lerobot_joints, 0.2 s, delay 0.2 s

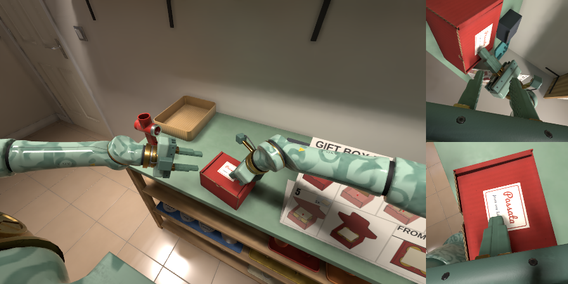R joints 90 5 -107 79 -106 47 -13, 491 122 101, 12 50 -86, 97 -24 0, 0. L joints 21 82 -44 124 -38 14 20, 430 229 185, 54 -76 -35, 44 -10 89, 40. Torso joints 340. Base. Head 25 43. Camera 140 35 583, 67 31 -68, 43 -90 0
{"right_j1.pos": 89.6, "right_j2.pos": 4.8, "right_j3.pos": -106.8, "right_j4.pos": 79.0, "right_j5.pos": -105.6, "right_j6.pos": 47.4, "right_j7.pos": -13.2, "right_grip.pos": 0, "left_j1.pos": 21.1, "left_j2.pos": 81.6, "left_j3.pos": -43.6, "left_j4.pos": 123.6, "left_j5.pos": -37.8, "left_j6.pos": 14.1, "left_j7.pos": 19.8, "left_grip.pos": 37, "t1.pos": 340.3, "forward.pos": 0.0, "left.pos": 0.0, "turn_left.pos": 0.0, "pan.pos": 25.2, "tilt.pos": 42.6}

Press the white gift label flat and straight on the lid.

{"right_j1.pos": 89.6, "right_j2.pos": 4.7, "right_j3.pos": -106.8, "right_j4.pos": 78.8, "right_j5.pos": -105.4, "right_j6.pos": 47.6, "right_j7.pos": -13.4, "right_grip.pos": 0, "left_j1.pos": 21.4, "left_j2.pos": 81.4, "left_j3.pos": -43.7, "left_j4.pos": 123.3, "left_j5.pos": -38.1, "left_j6.pos": 14.4, "left_j7.pos": 20.0, "left_grip.pos": 37, "t1.pos": 340.0, "forward.pos": 0.0, "left.pos": 0.0, "turn_left.pos": 0.0, "pan.pos": 25.2, "tilt.pos": 42.6}
